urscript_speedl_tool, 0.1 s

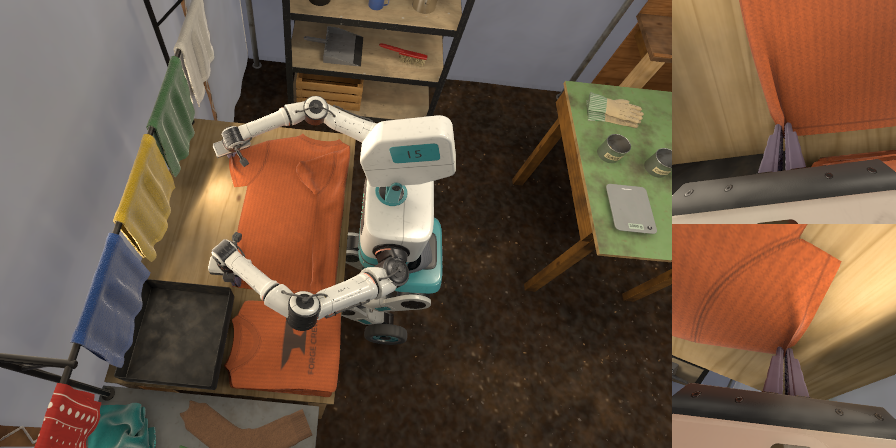R -337 1486 1059, -21 90 38, -89 -2 -45, 4. L -261 1489 524, -1 100 0, 100 1 -8, 5. Base. Camera 2304, 5 89 45, 100 -6 0

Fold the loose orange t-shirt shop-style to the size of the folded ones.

speedl(in_tool([-0.019, -0.006, -0.057, 0.00, 0.00, 0.00]), a=5) # right
rq_move(243) # right
speedl(in_tool([0.006, 0.013, -0.030, 0.00, 0.00, 0.00]), a=5) # left
rq_move(242) # left
set_base([0.000, 0.000, 0.00])
